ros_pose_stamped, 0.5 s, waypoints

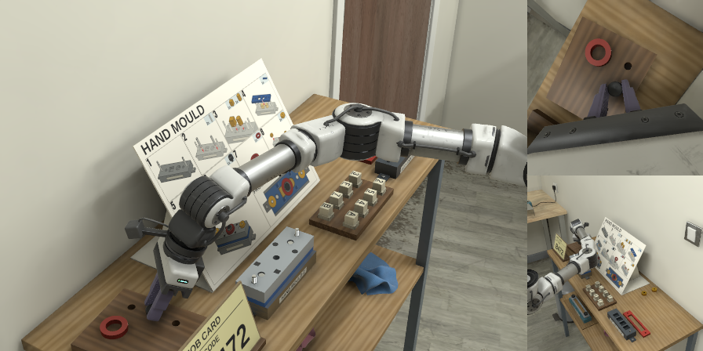R 697 576 38, 29 34 -90, 77 -64 1, 25. Camera 8 1189 894, 50 -67 -55, -81 -59 -1
pose: {position: {x: 0.6974, y: 0.5761, z: 0.0385}, orientation: {x: -0.880, y: -0.416, z: -0.208, w: 0.095}}
gripper: {position: 0.0247}

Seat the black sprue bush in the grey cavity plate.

pose: {position: {x: 0.6777, y: 0.5401, z: 0.0957}, orientation: {x: -0.877, y: -0.420, z: -0.209, w: 0.101}}
gripper: {position: 0.0001}
